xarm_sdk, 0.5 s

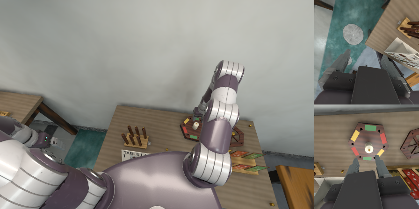R 389 -389 187, 2 -1 -100, -20 -98 0, 50. L 280 419 406, -1 0 -100, 0 -100 0, 94. Base. Camera 12 -16 1021, 55 -12 -83, -21 -98 0
right.set_servo_cartesian([389.1, -388.6, 187.0, 179.8, -1.1, -11.5])
right.set_gripper_position(451)
left.set_servo_cartesian([279.8, 418.7, 406.2, 179.7, 0.5, 0.0])
left.set_gripper_position(850)
base.move(0.0, 0.0, 0.0)

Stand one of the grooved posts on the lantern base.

right.set_servo_cartesian([389.3, -272.1, 252.4, 179.6, -0.4, 18.7])
left.set_servo_cartesian([279.8, 419.6, 406.0, 179.7, 0.4, 0.0])
base.move(0.1, 0.1, 0.0)
